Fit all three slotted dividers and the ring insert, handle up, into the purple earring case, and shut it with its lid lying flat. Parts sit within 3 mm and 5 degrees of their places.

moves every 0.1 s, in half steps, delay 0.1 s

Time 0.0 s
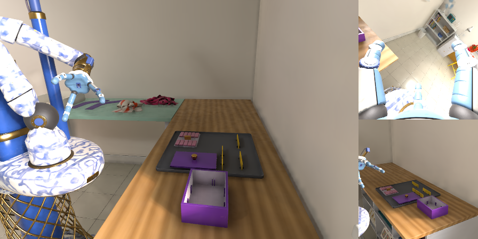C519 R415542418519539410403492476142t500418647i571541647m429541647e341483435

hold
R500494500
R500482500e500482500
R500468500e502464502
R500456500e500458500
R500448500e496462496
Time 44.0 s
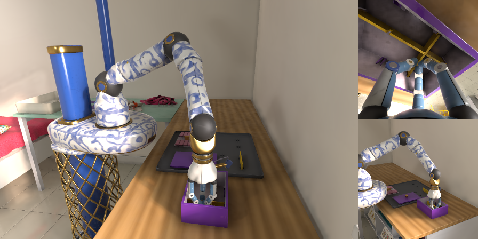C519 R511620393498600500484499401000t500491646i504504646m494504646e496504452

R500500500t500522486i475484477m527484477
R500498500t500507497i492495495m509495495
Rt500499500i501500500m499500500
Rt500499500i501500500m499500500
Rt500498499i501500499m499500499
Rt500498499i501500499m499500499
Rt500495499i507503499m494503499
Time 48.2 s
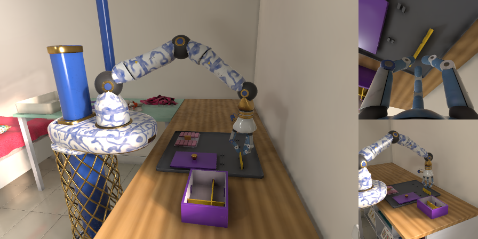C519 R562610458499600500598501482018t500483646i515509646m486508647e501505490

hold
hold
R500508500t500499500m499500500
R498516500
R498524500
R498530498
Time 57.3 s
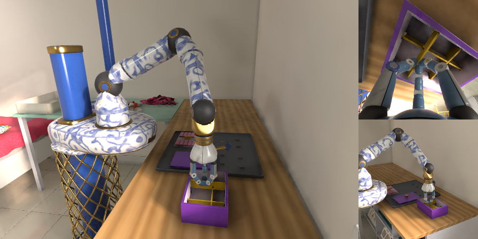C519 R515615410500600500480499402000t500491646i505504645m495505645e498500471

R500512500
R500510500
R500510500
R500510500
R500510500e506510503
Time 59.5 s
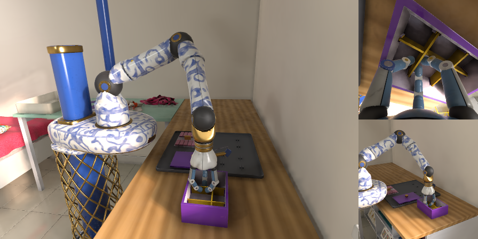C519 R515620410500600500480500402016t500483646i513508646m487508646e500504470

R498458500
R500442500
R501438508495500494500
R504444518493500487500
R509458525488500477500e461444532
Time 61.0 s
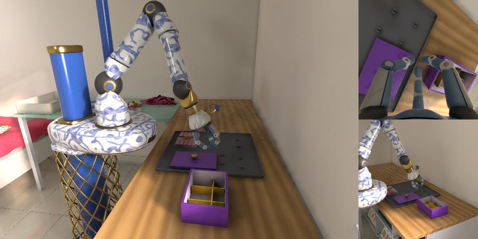C519 R527599452544589488479497402017t500483647i514508646m486508646e475473491

R508498608512498501500
R498498609512498501500
R490500610510496503500
R483500608509498505500
R477500605509498507500
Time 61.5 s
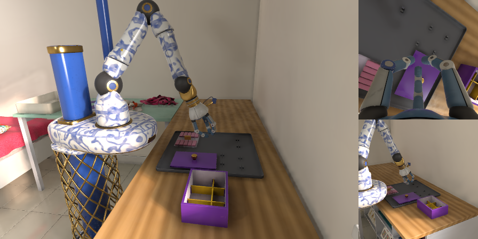C519 R528599483543590497482506402017t500483647i514508646m486508646e468470500

R469504602507498509500
R466508600505498510500
R462514597501498508500
R455522589499500508500
R450530578497500508500
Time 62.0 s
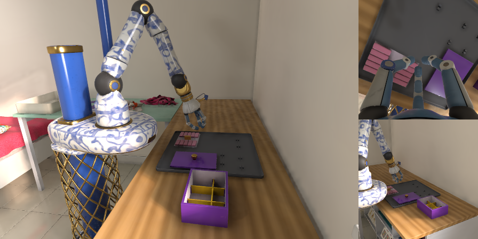C519 R519601510536593501482508402017t500483647i514508646m486508646e461469508

R451534568495500507500
R455532553495502507500
R462528538494502505500
R472520523494500505500
R483512514
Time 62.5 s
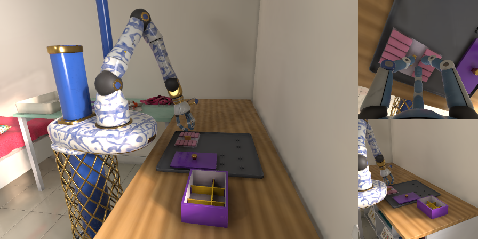C519 R507609525531595495481501402017t500483647i514508646m486508646e455475523

R492506505
R498502502
hold
hold
hold
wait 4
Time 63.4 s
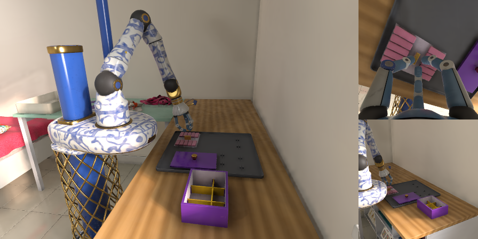C519 R506611526530595494481500402017t500483647i514508646m486508646e455476525

R502508498t500496500i504502500m496502500
R502518496t500495500
R500526496i504502500
R500530496
R500530498
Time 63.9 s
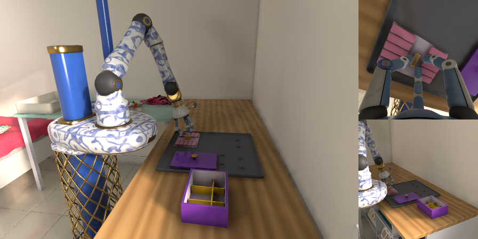C519 R506615526530595494481500402026t500478647i518510646m482510646e456479529

R500528500
R500524500
R500516498
R500508498
hold
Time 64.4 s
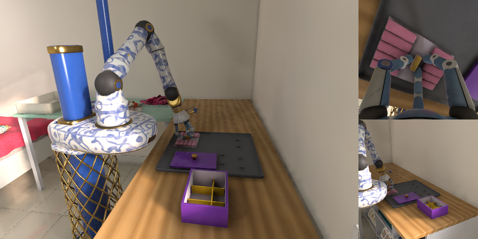C519 R506621526530595494481500402027t500478647i518511647m482510646e457486535

hold
Rt500503500i498499500m502499500
Rt500506500i496498500m504498500
hold
Rt500506500i496498500m504498500
Rt500500499i496497500m504498500
Rt500500499i496497500m504497500
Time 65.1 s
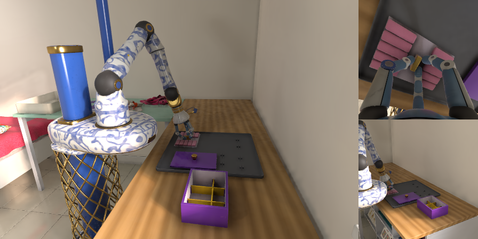C519 R506621526530595494481500402019t500483647i515509647m485509646e457486535

Ri500499500m504497500
Rm504497500
Rm505496500
Ri501500500m505496500
Rm506496499
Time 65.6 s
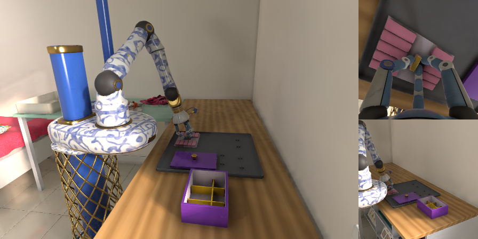C519 R506622525530595494481500402016t500482647i514508647m490507648e457486535

Ri498499499m503497498
Rt500507497i491495496m509493494
Rt500512494i485491491m514490489
R500498500t500516492i483490489m517488487
R500490500i488492492m514489489
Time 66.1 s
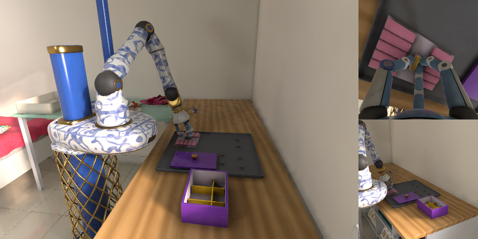C519 R506622525530595494481500402008t500482647i509506645m496505646e457487535

R498478500t500515493i488492492
R498464500
R500456500
R502464498
R500476500
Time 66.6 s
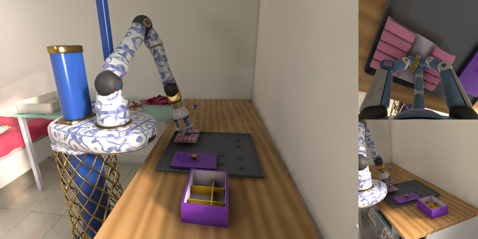C519 R506614526531595494481501402006t500483646i508505644m496505645e456480529

R500488500
hold
hold
R507492493
R518482484
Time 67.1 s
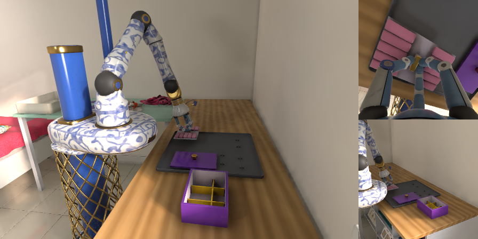C519 R506611526530595494481500402006t500483646i508505644m496505645e455477526

R533470468
R547460455500502502500
R555456436
R556456420
R549466408
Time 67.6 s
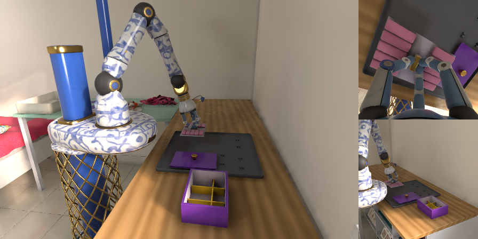C519 R516603515529595494480500402006t500483646i508505644m496505645e463470508

R542476401500500502500
R535486396
R529492392
R525496391e509502431
R521498391498502500500e507506431
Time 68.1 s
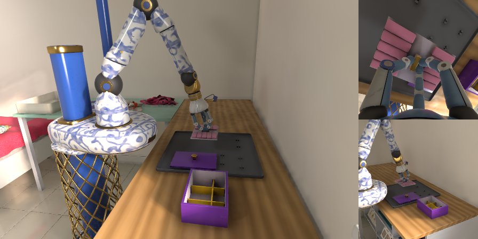C519 R526597488528596494480500402006t500483646i508505644m496505645e468467482

R514500390e502506423
R508498388e495508418
R500498389e487508419
R490498390500500502500e480508424
R480498391e471508421
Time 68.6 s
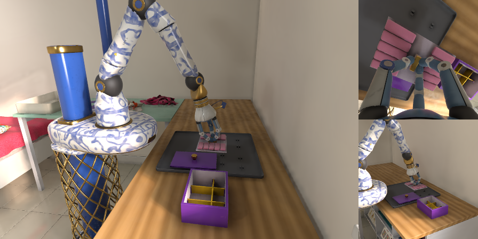C519 R529597458527596494480499402006t500483646i508505644m496505645e467469460

R474498392e461510420
R468498393498502500500e456512424
R463500397e455512432
R463502399e455514438
R467504399500500502500e457520440
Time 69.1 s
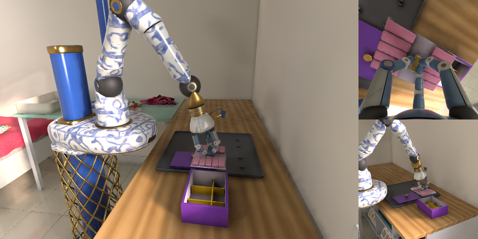C519 R521597429526596494480499402006t500483646i508505644m496505645e457472439

R474506404
R479512412498500502500
R486514427
R494516444
R498512464
